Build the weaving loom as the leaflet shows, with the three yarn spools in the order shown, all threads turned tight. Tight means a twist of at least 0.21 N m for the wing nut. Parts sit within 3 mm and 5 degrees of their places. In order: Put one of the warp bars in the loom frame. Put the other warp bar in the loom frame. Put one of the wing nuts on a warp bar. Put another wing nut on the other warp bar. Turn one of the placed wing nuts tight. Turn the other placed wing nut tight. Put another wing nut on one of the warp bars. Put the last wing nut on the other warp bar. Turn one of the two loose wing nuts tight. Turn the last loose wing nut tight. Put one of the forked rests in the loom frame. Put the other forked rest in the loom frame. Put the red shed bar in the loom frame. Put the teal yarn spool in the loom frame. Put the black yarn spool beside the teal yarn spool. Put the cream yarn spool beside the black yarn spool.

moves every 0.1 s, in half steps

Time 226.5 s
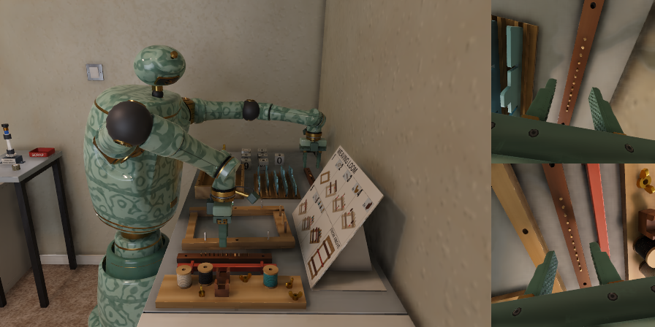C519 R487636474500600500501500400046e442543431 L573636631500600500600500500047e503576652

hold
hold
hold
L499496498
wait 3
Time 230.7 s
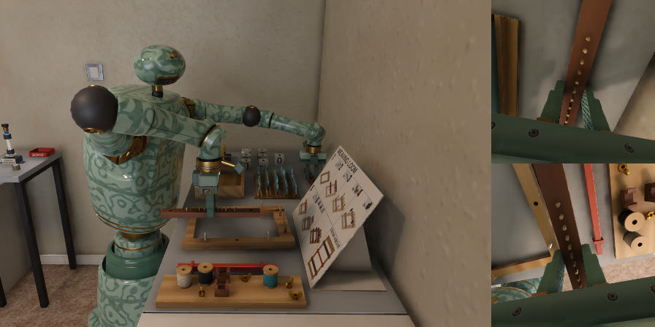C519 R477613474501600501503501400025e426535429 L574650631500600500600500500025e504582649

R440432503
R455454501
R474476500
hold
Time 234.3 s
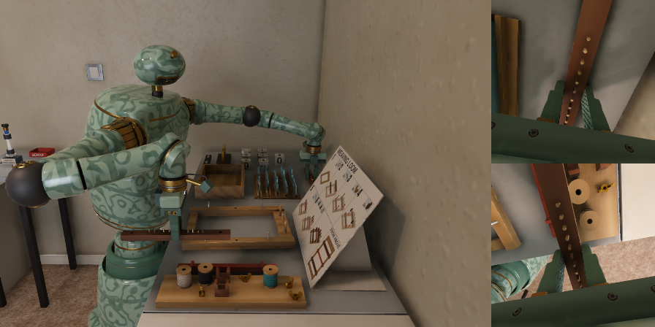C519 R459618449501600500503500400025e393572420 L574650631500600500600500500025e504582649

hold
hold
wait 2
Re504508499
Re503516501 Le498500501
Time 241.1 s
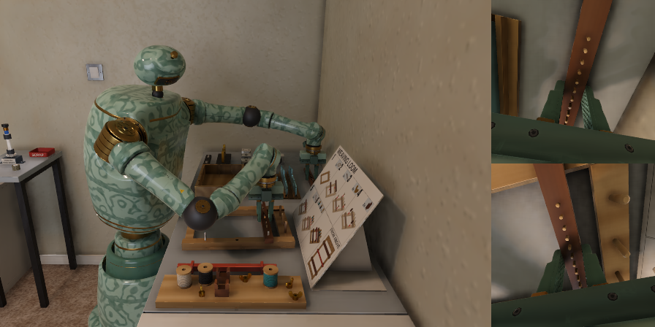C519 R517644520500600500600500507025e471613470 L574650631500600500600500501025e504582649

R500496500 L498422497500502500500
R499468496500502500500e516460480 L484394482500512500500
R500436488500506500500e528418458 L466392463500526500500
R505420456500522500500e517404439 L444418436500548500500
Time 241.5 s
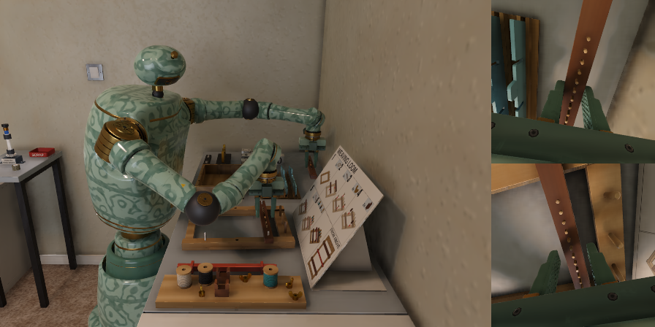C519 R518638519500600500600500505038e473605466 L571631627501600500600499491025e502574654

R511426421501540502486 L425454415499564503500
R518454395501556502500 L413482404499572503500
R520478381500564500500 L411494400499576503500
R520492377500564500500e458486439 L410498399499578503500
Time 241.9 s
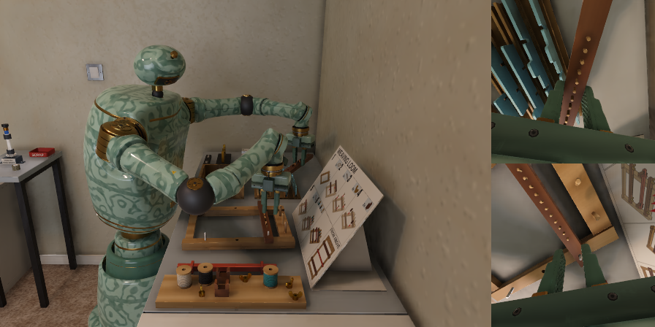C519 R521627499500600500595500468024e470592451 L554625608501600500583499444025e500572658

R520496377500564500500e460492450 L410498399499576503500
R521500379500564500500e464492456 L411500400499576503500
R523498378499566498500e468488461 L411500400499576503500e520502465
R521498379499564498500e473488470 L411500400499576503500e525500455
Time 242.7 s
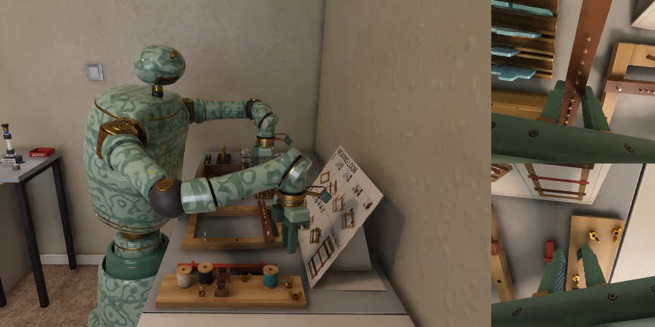C519 R530627446501600501527501404024e459587438 L516625567501600500486501401025e509573639

R521518393499556498500 L411498400498576501500
R513530425497540499500 L411498400498576501500
R507536460497522499500 L412500402498574501500
R503526486 L412500402498574501500
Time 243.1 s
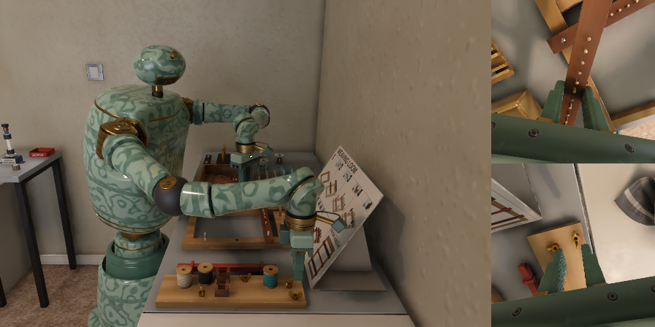C519 R532633429500600501497501400024e461587440 L498625546500600500436500423025e513576617

L414498401498574501500
L411498400498576501500e479526377
L416498404498572501500e468528382
L421500413498566501500
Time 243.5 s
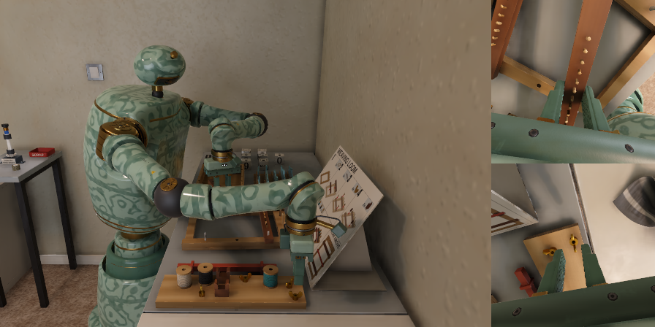C519 R532635429501600500496500400024e461587440 L479625525500600500405500469025e509580591

L437498429497554499500
L463498458497532499500
L488500486
hold
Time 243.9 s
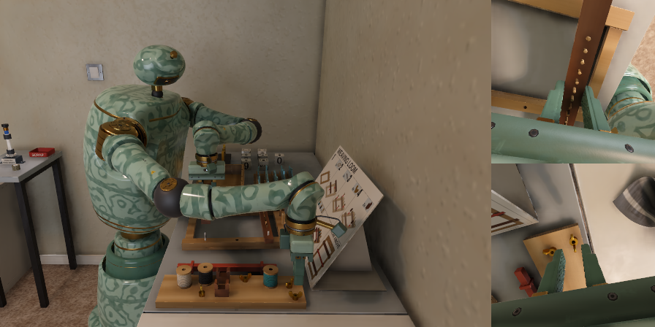C519 R532635429501600500496500400024e461587440 L470625516500600499400500494025e504582580

L501498502500500500500
hold
R500504500 L498502501
R497524499502502499500 L493522504
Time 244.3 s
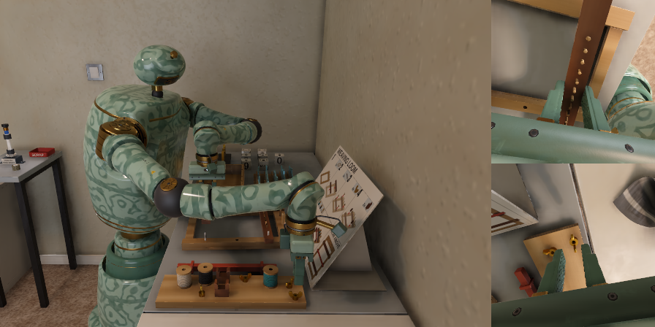C519 R532635429501600500496500400024e461587440 L470625516500600499400500494025e504582580

R494546499502504499500 L488540508
R494556499 L490544507
R497552499 L496536505
R498532501 L498520504
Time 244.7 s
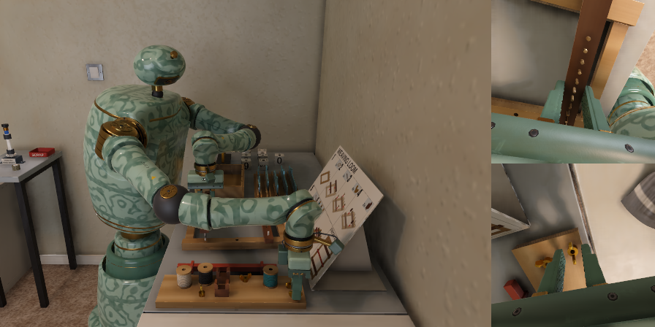C519 R532646428501600501495501400024e460592440 L469634517500600500400500494025e503589581

R498512501
hold
hold
R500500500500500500476
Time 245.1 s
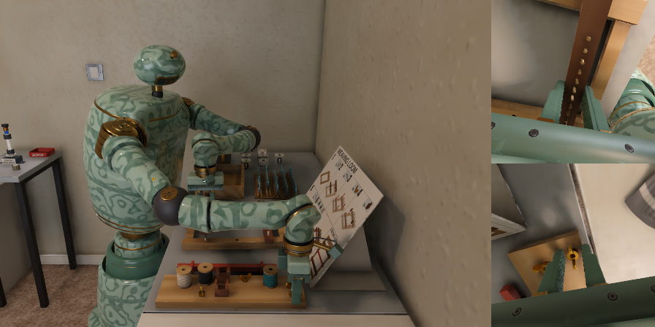C519 R532647429501600501495501400024e460593441 L469635517500600499400500494025e503590581

hold
hold
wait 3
R498498501 L500502500
L500506500
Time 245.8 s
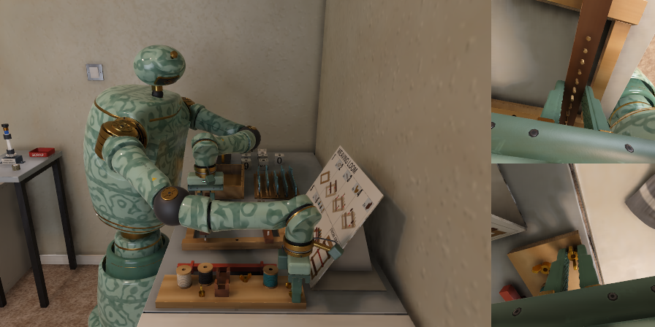C519 R532648429501600501495501400014e460593441 L469635517500600499400500494025e503590581

L498510501
L498510501
L498510501
L500510500e495518503
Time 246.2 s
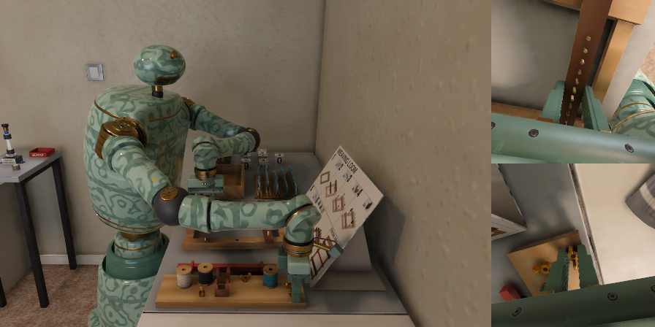C519 R532648429501600501495501400014e460593441 L469637517500600500400500494025e502592581

L500510500e495520503
L498510501e497514502
L498510501e498510501
L498510501e498508501
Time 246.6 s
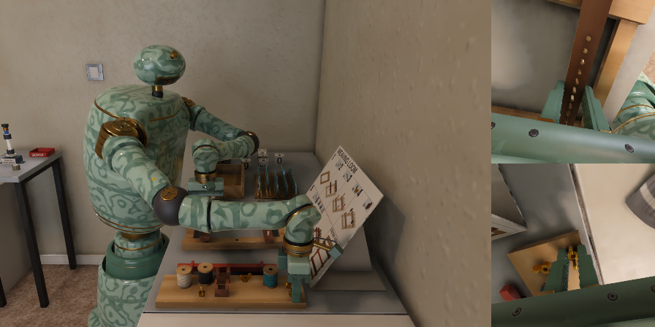C519 R532648429501600501495501400014e460593441 L469640517500600499400500494025e501595582

L498510501
L498510501
L500510500
L499510498
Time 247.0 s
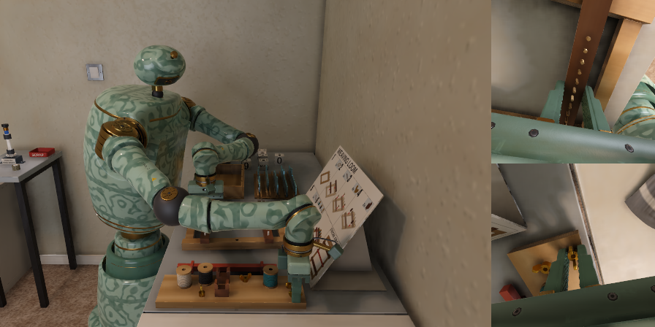C519 R532648429501600501495501400014e460593441 L469642517500600499400500494025e501597582

L498506501
L498502501
hold
hold
hold
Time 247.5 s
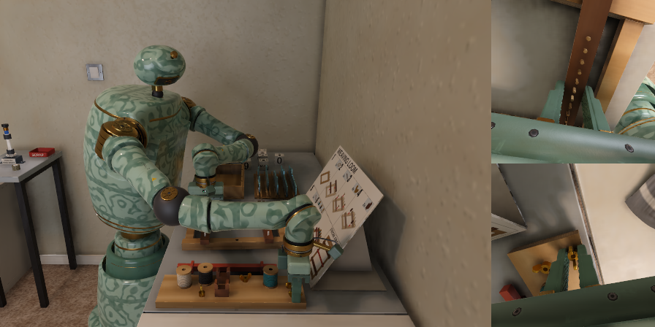C519 R532648429501600501495501400014e460593441 L469643517500600499400500494025e501598582

L498500501500502500513
hold
hold
hold
hold
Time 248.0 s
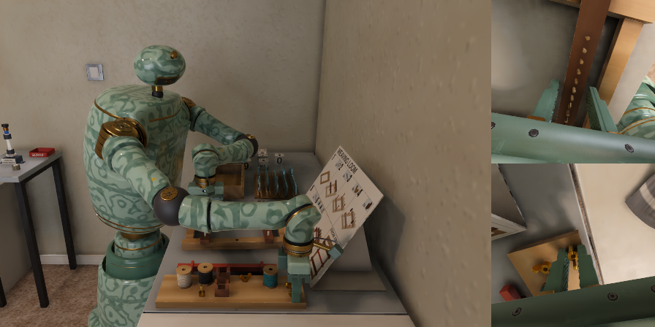C519 R532648429501600501495501400014e460593441 L469643517500600499400500495038e500598582

L501474502500498500500
L502438503500496500500
R498472501 L516420518500478500500
R498438501 L533422536500456500497
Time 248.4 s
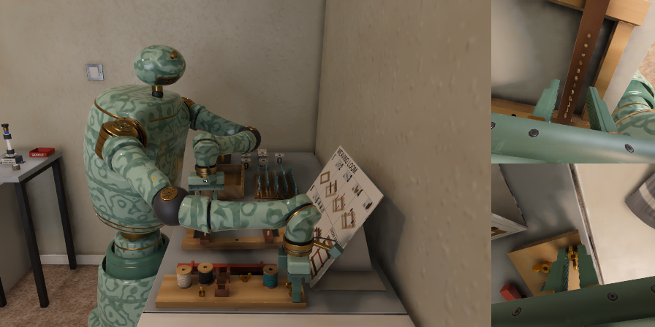C519 R532646428501600501495501400014e460593440 L470633518500600499401500488038e504589583

R496414524 L545444554500440500500
R490408554500498500500 L544474564501432502500
R485430586499496503500 L542492571503428501500e524470577
R482462612499494503500 L538496573503426501500
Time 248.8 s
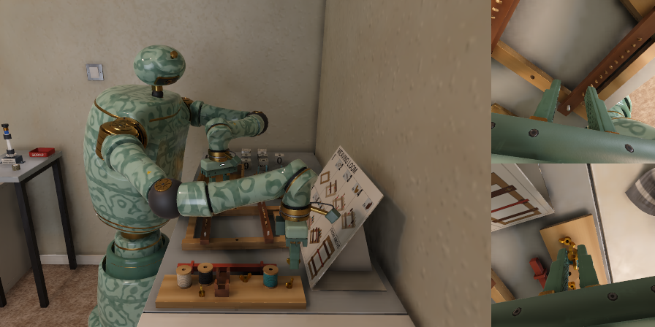C519 R530629439502600500496500400014e458586437 L480625531500600499417500444035e511577597

R481488627501494502500 L534496574501428502500
R478498631503494501500 L531496577500428500500
R480500630504494502500 L529496577502430499500
R480500630501492502500 L526496576503430501500
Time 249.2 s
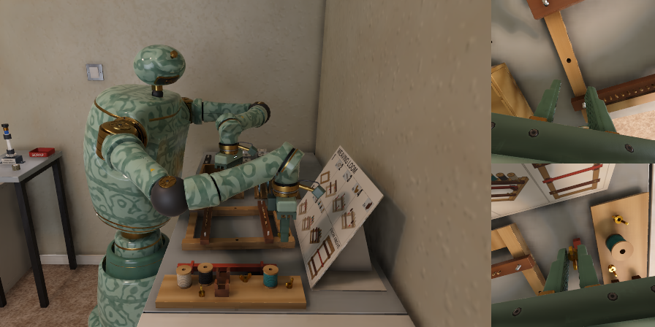C519 R527627465501600500500500400014e460586439 L487625547500600499457499410035e513571615

R479500633501492502500 L527496578501428502500
R479500629501494502500e540502539 L525496579500428500500
R481498627501494502500e542502546 L524496577502428499500
R480500630500494500500e546498556 L524496577503428501500
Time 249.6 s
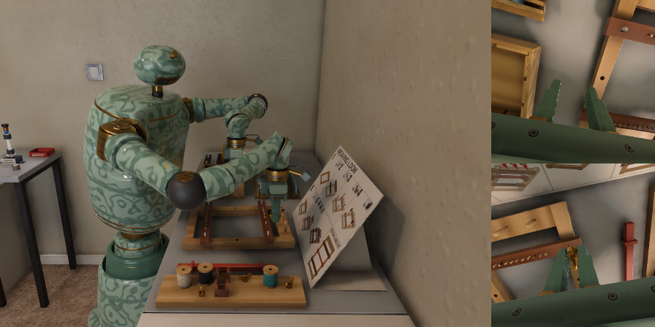C519 R523627493501600500505500400014e468586447 L493624564500600499510499401035e510566635

R482498629502494499500e547494560 L524494577501430502500
R481498627502492499500e547496568 L524496577501428502500
R481500627501492502500e545496576 L524496577503428501500
R482500626501494502500e541494585 L524496577502430499500
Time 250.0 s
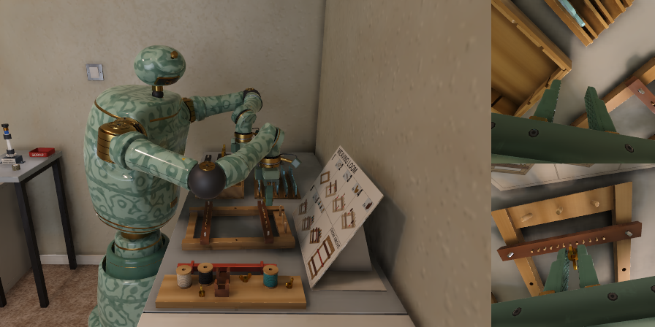C519 R520627520501600500511500401014e479584462 L498624580499600499559500420035e503563653

R481506625502494499500e536500589 L525496579502430499500
R482514619502494499500e527510590 L525496579500428500500
R486530588502496499500 L525496575500430500500
R492540550 L525496575502430499500
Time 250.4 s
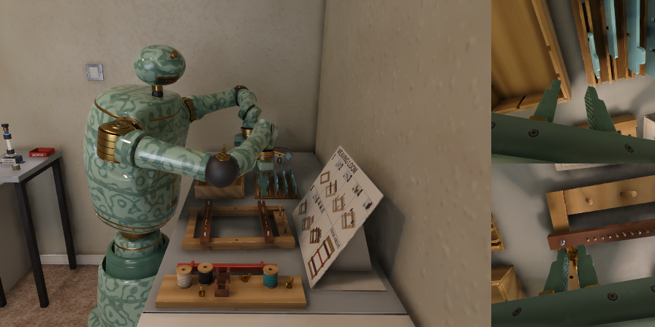C519 R516630545500600500514500401014e485586480 L504623597500600499592500461035e491562669

R496534519 L520496568503438501500
R499514506500498500500 L516496554501450502500
L510498534500468500500
R499498498500500500500
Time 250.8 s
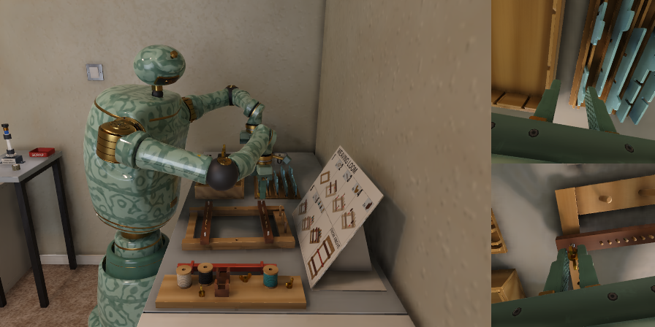C519 R516635548500600501515500401014e485589482 L508622608500600498600500498035e482564677

hold
L499498498
R500500500
R501502502
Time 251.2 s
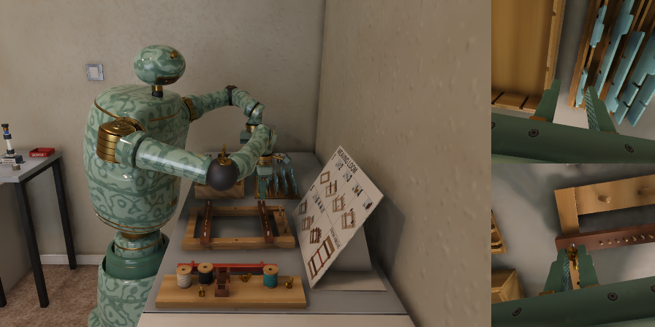C519 R516635547500600501515501401014e485589482 L508622609500600499600500499035e482564677

R501506502
R500508500
R498510501
R498510501
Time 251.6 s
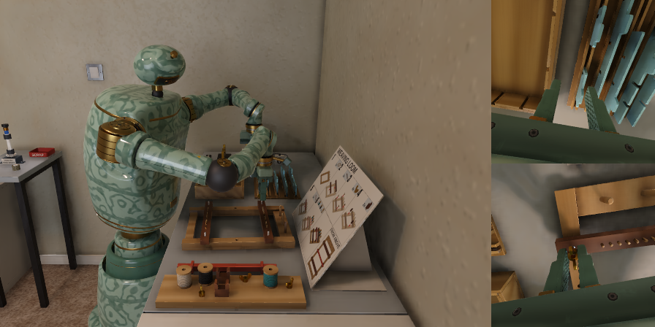C519 R516636547500600501515501401014e484590482 L508622609500600499600500498035e482564677

R500510500
R500510500
R497510499
R497512499
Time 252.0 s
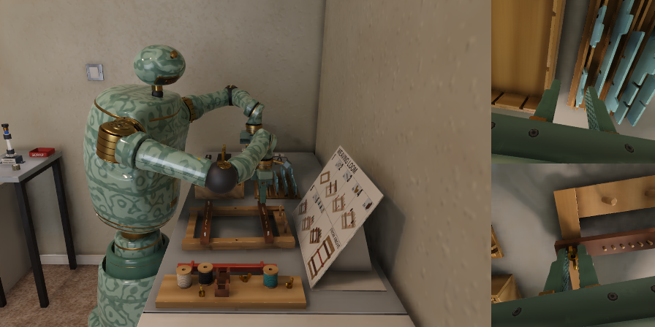C519 R516639548500600501515501401014e484592483 L508622609500600499600500498035e482564677

hold
R500502500
hold
hold
R500500500
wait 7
R500500500500500500510
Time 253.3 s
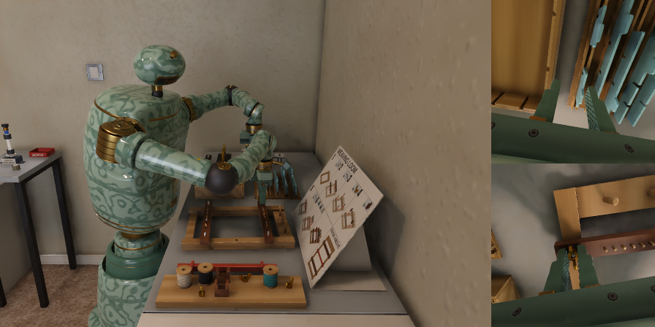C519 R516640548500600501515501401014e484592483 L508622609500600499600500498035e482564677

hold
hold
R498498501
R497494499
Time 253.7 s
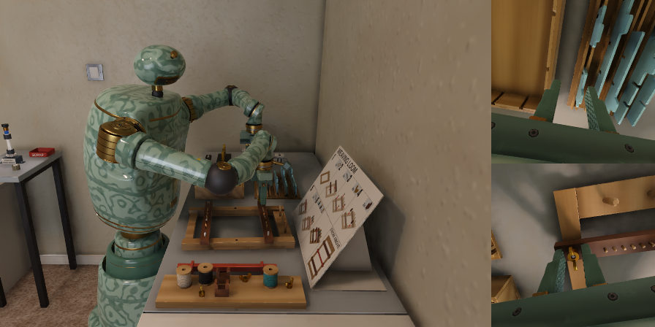C519 R516640548500600501515501401024e484592483 L508622609500600499600500498035e482564677

R500470493
R502444482500496500500
R505438449500488500500
R511452411498482501500
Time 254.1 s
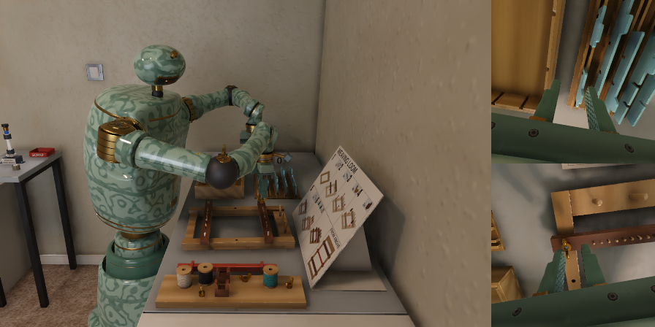C519 R517631543501600501519501402024e484586478 L508622609500600499600500498035e482564677

R514472386498478501500e474496417
R514490379500476500500e464514416
R514500376500474500500e458518418
R515500373498474501500e456516426
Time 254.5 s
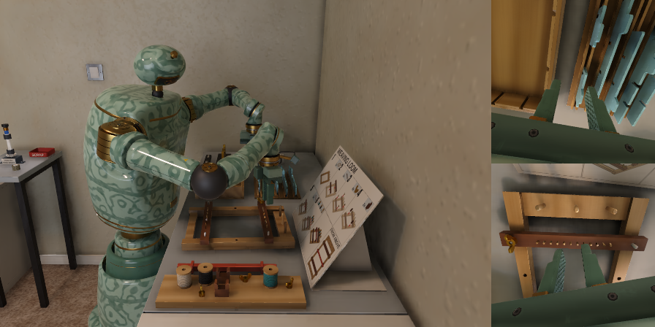C519 R520627517501600501535500407024e477587460 L508622609500600499600500498035e482564677

R514500376498474501500e456516436
R516500375498474501500e454514441
R516500375500474500500e454512449
R516500378500476500500e458512458
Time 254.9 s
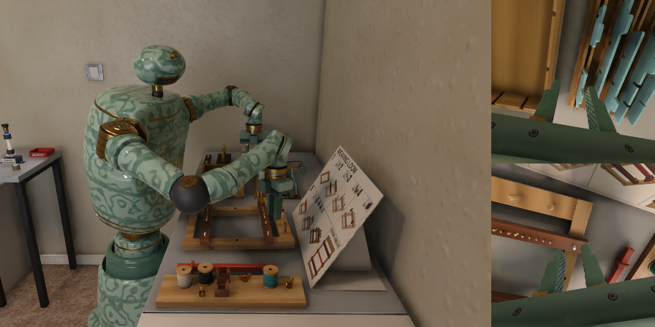C519 R523627490500600501553501415024e467590447 L508622609500600499600500498035e482564677

R516500378497476499500e463510465
R516500378497474499500e470510472
R517500376499474498500
R517500376499476498500
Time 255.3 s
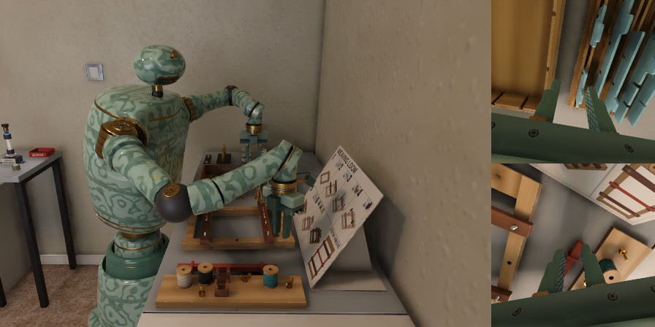C519 R526627464500600501568500426024e460592441 L508622609500600499600500498035e482564677

R517506379499476498500
R516518389497478499500
R511532421497484499500
R506540458499490498500
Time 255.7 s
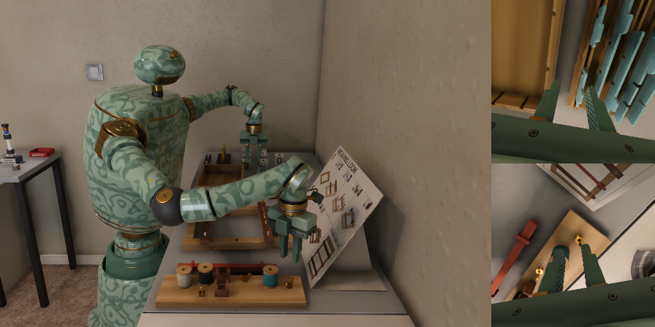C519 R529631441500600501578500438024e459594440 L508622609500600499600500498035e482564677

R502530484
hold
hold
hold
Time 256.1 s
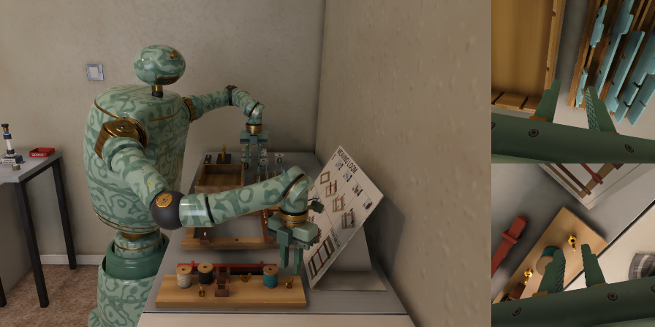C519 R529635439501600501580500439024e458596441 L508622609500600499600500498035e482564677

hold
hold
R500508500500516500500
R500520500500530500500
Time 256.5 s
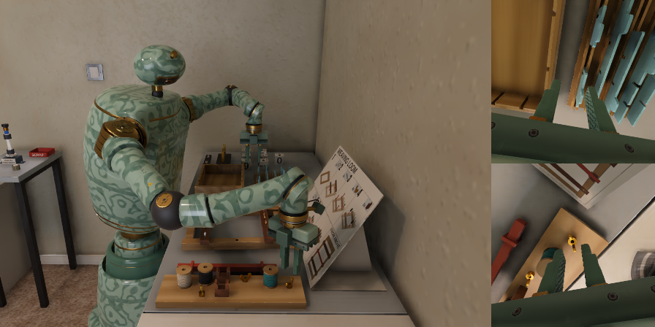C519 R529636439501600500575500433024e458596441 L508622609500600499600500498035e482564677

R498532501501534502500
R498540501501530502500e499522510
R498542501500516500500
R500538500
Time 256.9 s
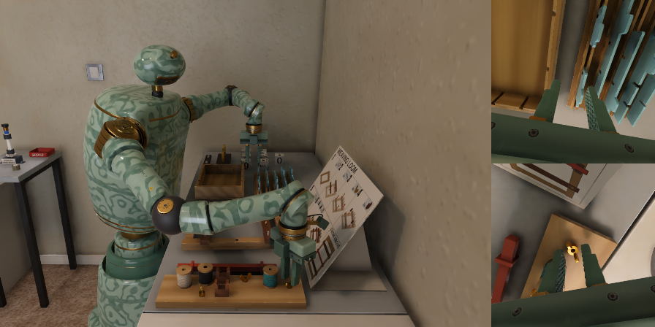C519 R529645439500600501562500422024e458600442 L508622609500600499600500498035e482564677

R500526500
R500512500
R498502501
hold
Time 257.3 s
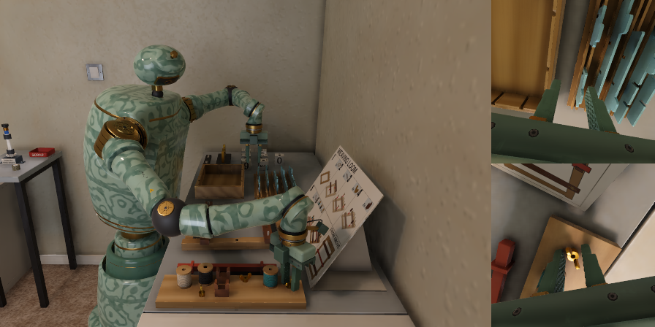C519 R529647439500600500563500422024e458602443 L508622609500600499600500498035e482564677

hold
hold
R500498500500502500476
hold
R500498500500500500500
